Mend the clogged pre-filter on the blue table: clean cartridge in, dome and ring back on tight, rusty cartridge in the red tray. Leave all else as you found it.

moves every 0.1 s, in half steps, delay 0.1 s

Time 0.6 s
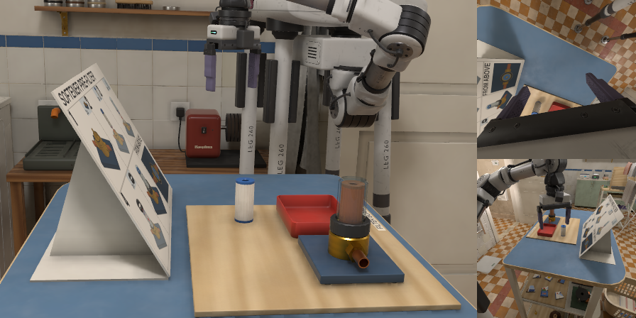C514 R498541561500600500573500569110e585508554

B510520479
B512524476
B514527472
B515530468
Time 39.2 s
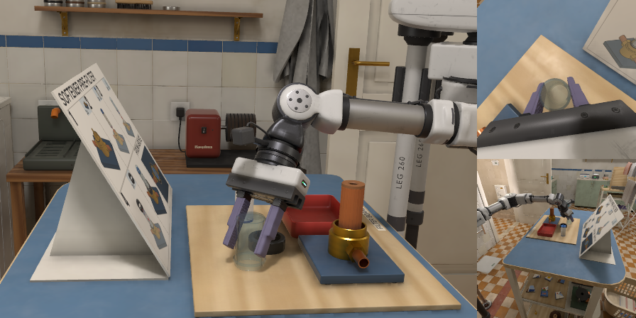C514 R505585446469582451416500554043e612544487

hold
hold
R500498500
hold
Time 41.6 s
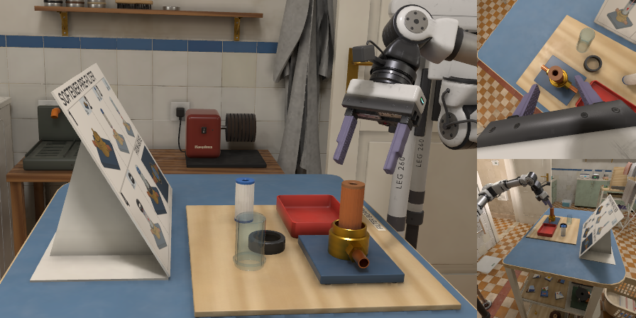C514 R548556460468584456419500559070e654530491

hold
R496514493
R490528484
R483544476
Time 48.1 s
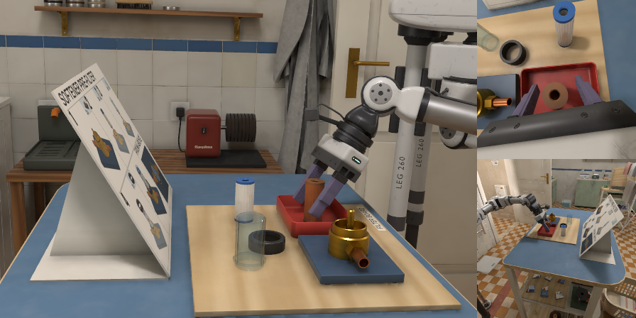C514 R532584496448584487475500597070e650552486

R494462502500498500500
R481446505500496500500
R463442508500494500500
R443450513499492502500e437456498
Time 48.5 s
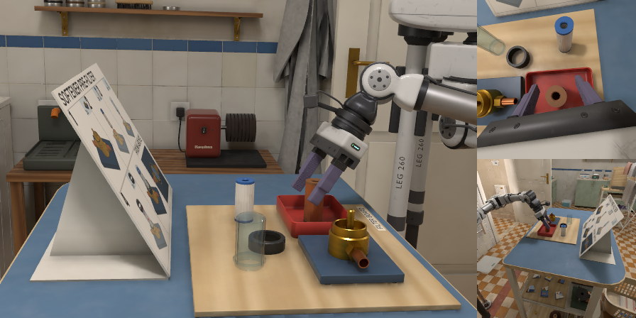C514 R530577496448584486474500596070e647548486

R434466516499490502500e432460500
R436480517499492502500e434472501
R448490514e447484502
R463496510501498502500
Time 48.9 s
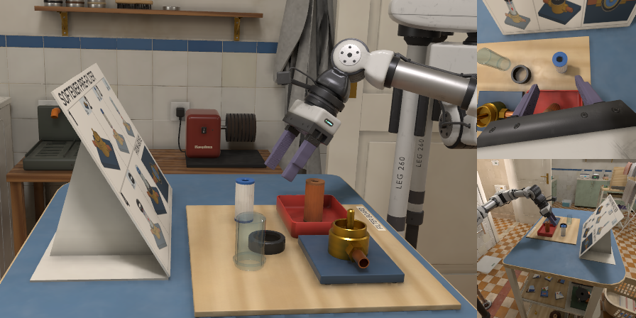C514 R518569499448584482468500595070e633541486

R476498504
hold
hold
hold
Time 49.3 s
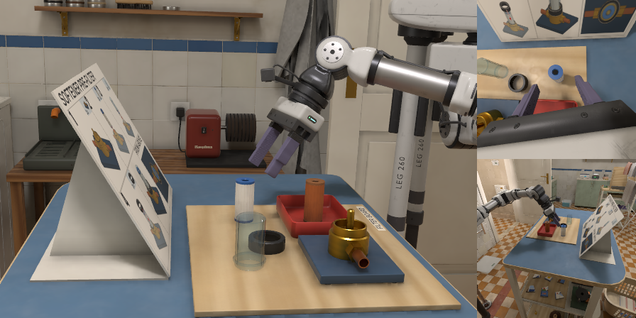C514 R512569500448583482467500594070e627540486

R491512498
R480528495
R471544491
R468550488
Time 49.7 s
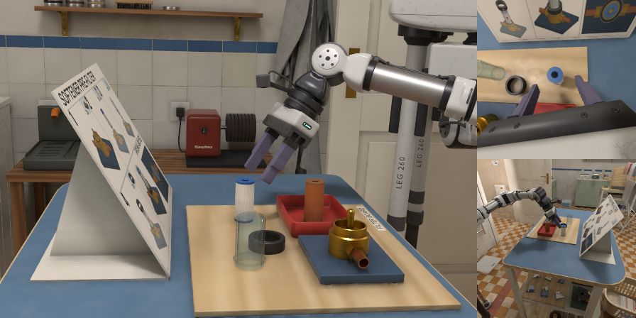C514 R510573499448583482467500594070e626541486

R466552488
R470548489e477518500
R477536492
R484524494
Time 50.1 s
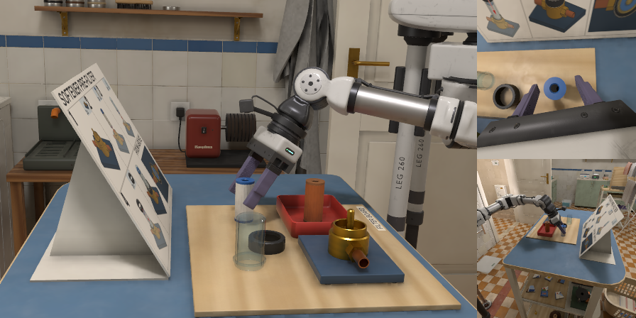C514 R504582497448583482467500594070e621546485

R493512496
hold
hold
hold
R500500500500498500500
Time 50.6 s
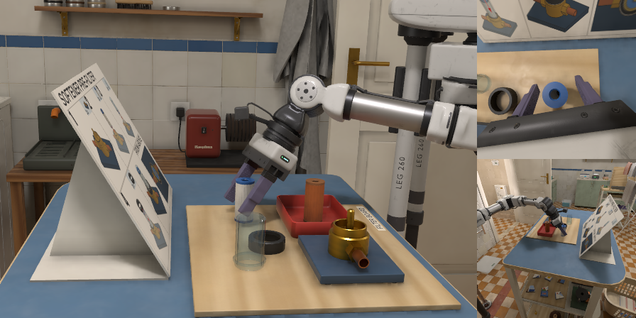C514 R502585496448583482467500594070e619548485

R500500500500498500460
R500500500500500500460
R500500500500500500460
hold
hold
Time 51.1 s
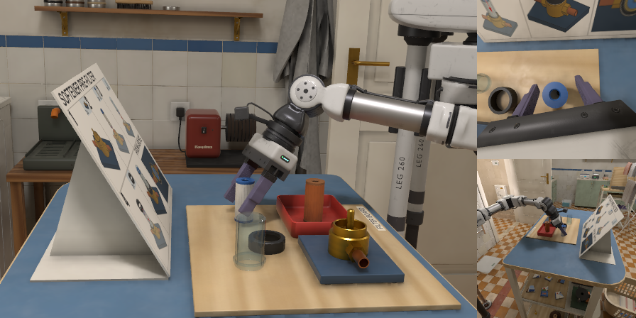C514 R502585496448583481466500594070e619548485

R500500500500500500466
hold
hold
hold
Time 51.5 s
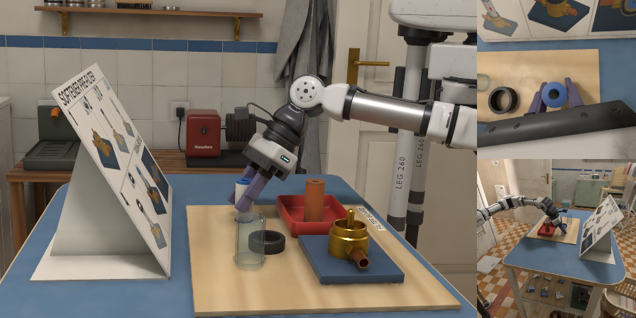C514 R502585496448583481466500594032e619548485

hold
R500492500500500500504
R500476500
R510456491500496500500
R524442475499488498500
R539440454501480498500e530464502
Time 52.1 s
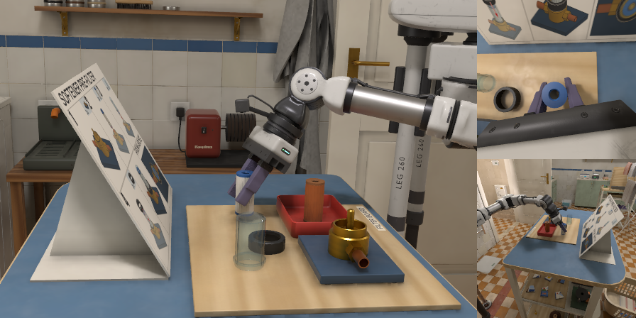C514 R502580496448583481465500594032e619545486

R554448438501474498500e542462503
R563458427501470498500
R568466422501468498500
R570472421501466498500
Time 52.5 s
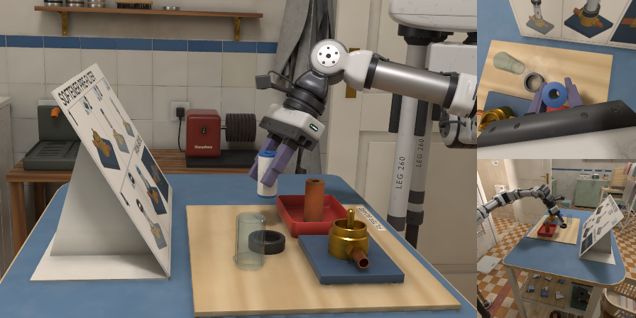C514 R513569484453584473449500586032e628538486

R572476421500466500500e553480506
R571480419498468501500e550480507
R570482421498470501500e550488507
R564486429498474501500e539494506
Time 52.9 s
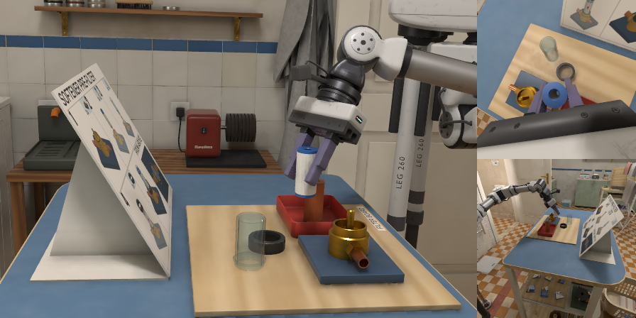C514 R528564467461584462430500572032e639535487

R554488440496480501500e539498506
R541492452498486501500e528498505
R528498466498492501500
R516500481
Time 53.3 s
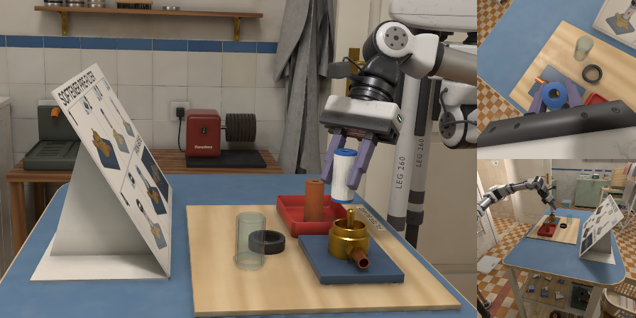C514 R540561454467583456420500560032e646534488

R507500494500498500500
hold
hold
R500508500
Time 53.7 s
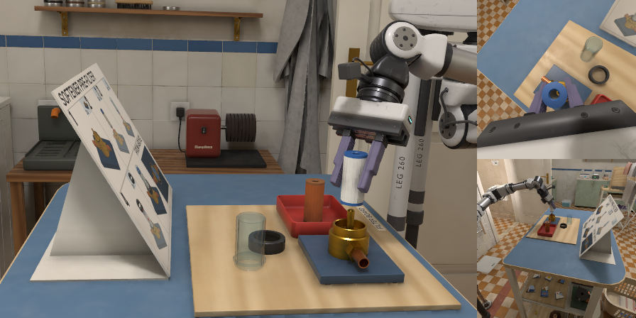C514 R542561451468583455419500558032e648535488

R498518501
R498530501
R500538500
R500540500
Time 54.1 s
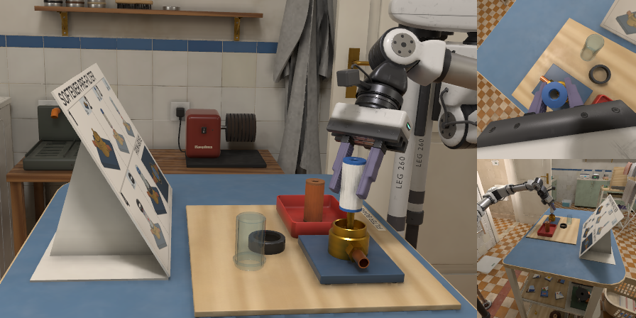C514 R541564451468583455419500558032e648536488

R500536500
R500526500
R500518500
R500508500
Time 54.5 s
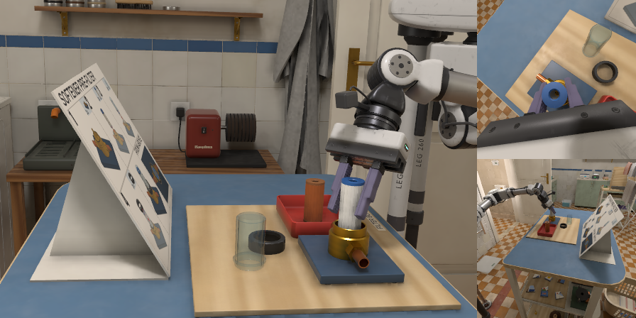C514 R542572451468583455419500558032e649540487

R500504500
hold
hold
R500500500
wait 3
R500500500500500500540
R500500500500500500540
R500500500500500500540
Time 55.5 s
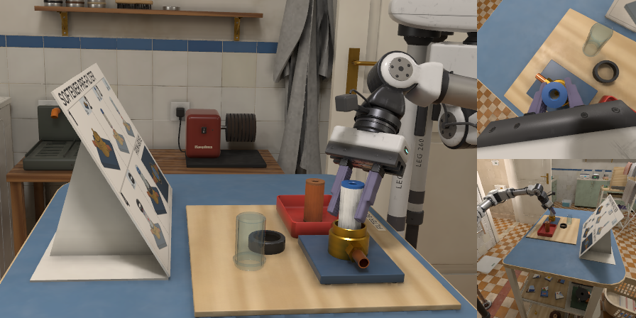C514 R542573451468583455419500558032e649541487

R500500500500500500540
R500500500500500500537
hold
hold
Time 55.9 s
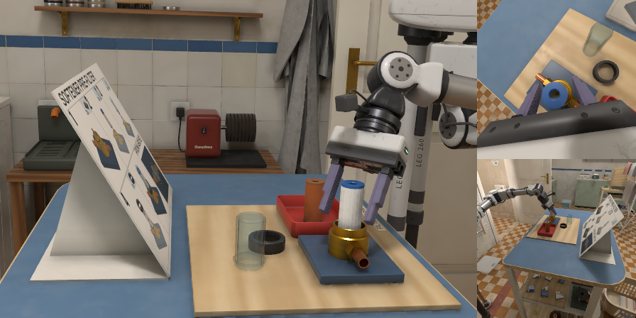C514 R542573451468583455419500558067e649541487

hold
R500492500
R500474500
R498450501
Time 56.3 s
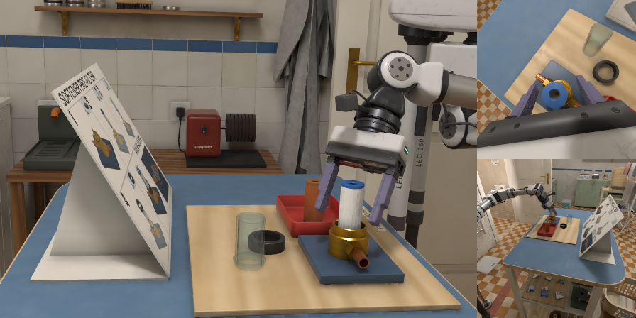C514 R542573451468583455419500558076e649541487

R492424502
R476418504498498501500e467452507
R442442509499496502500
R414482513499496502500
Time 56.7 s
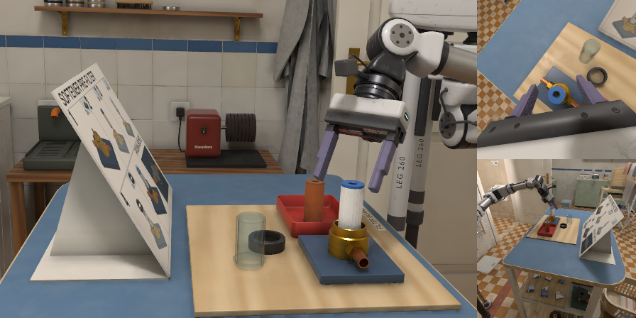C514 R540560451468583455419500558076e645534488

R404524513498496501500
R412546511498496501500
R426554512498496501500e435514499
R441548510
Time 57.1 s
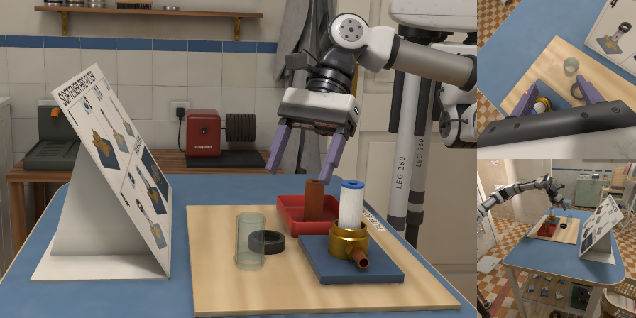C514 R521560454469582453417500555076e627533487

R458536507499498502500
R474524503
R488512501
R496502501
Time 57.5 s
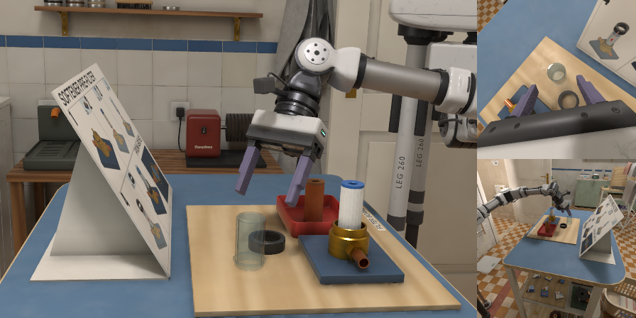C514 R511568456469582451416500554076e619536487

hold
hold
R496514493
R490528484
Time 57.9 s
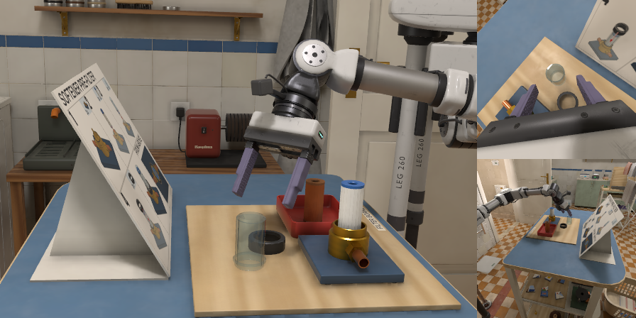C514 R511568456468582451416500554076e618536487

R485544475
R482550470
R482550470
R483546474e485520500
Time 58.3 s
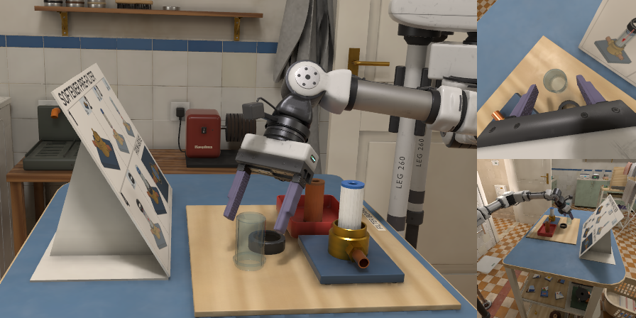C514 R507578450469582452416500554076e616541487

R486536479
R490524486
R496512493
hold
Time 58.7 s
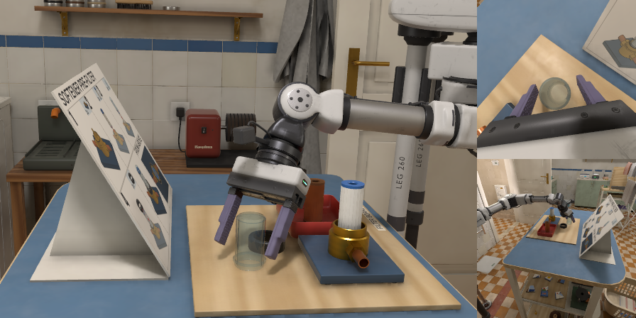C514 R505585446469582452416500554076e613545487

hold
hold
R500500500499500498460
R500500500499500498460
R500500500500500500460
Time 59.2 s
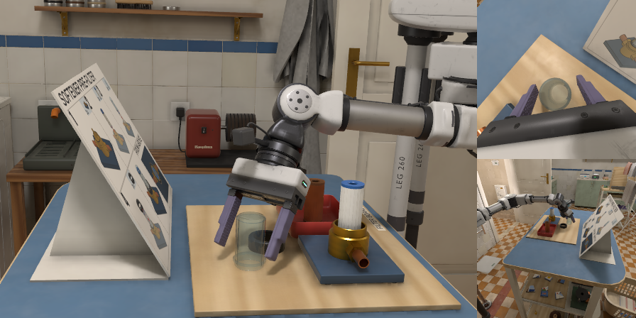C514 R505585446469582451416500554076e612545487

hold
hold
R500500500500500500471
hold
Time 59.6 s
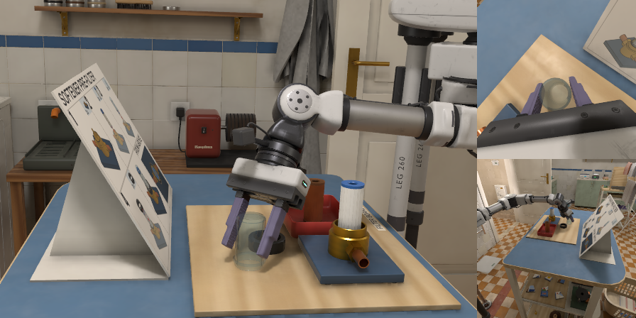C514 R505585446469582451416500554049e613545487

hold
R500496500
R500482500
R501460502
R505434503500502500500
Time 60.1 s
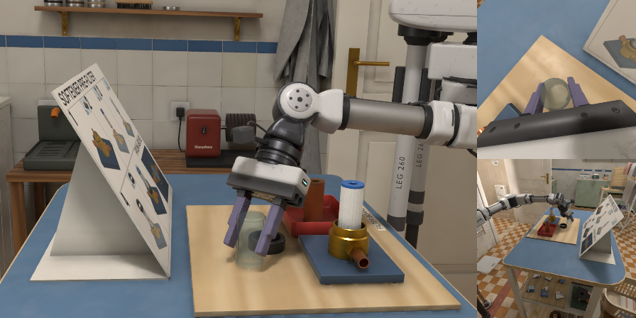C514 R505583446469582451416500554043e612544487

R509414502e502458508
R521402503500502500500e515448508
R537400507500504500500e529450507
R558410509500504500500e551458503
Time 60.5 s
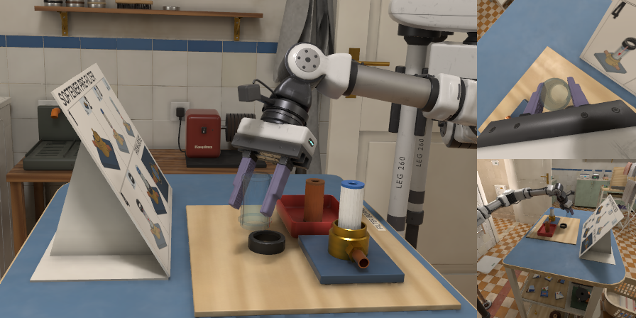C514 R507567446468582452417500555043e614536488

R577426510500504500500e571466502
R592452510
R601476512500504500500
R594492512
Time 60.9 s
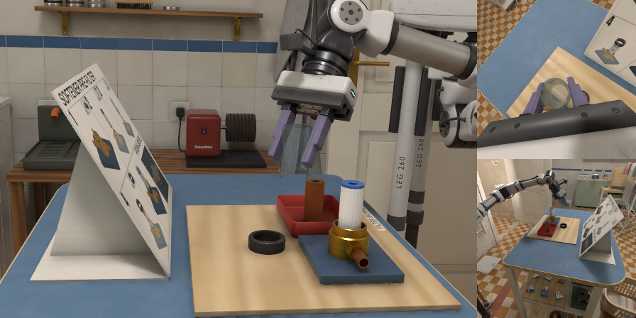C514 R520552448467581452418500557043e628529489

R579500510501502498500
R556506508e553502506
R536510505e536502505
R517506502e519500503
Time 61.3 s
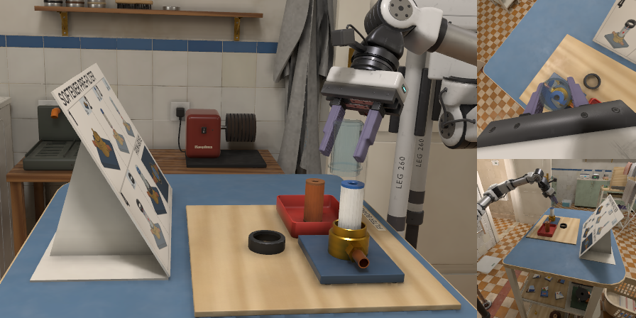C514 R539550451466582453419501559043e644530489

R506502500
hold
hold
R499510498
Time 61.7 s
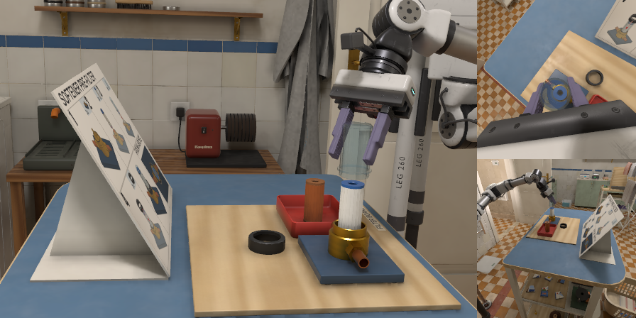C514 R542551451467582453419501559043e647530490

R499524498
R500538500
R500546500
R500552500
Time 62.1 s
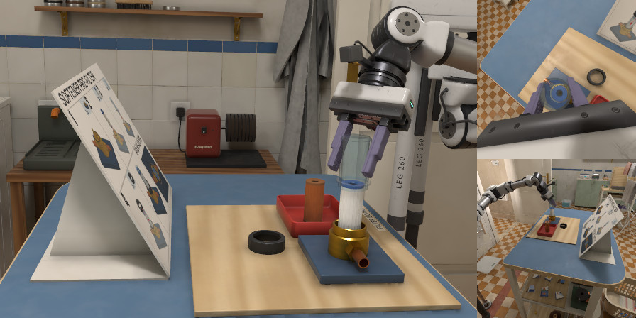C514 R541557451467582453419501559043e647533489

R500554500
R500550500
R500544500e510518497
R500534500e510512499
